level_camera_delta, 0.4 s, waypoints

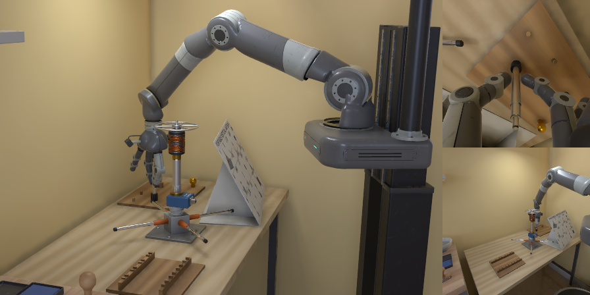R -222 568 1990, 0 100 0, -48 0 88, 15, tips 0 -20 176, 30 125 157, 0 18 178, -30 122 160. Base. Camera 656, 0 22 98, 100 -2 0

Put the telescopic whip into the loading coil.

R500505500500500500485t500508497i500499501m500489496r500502498 B500500500
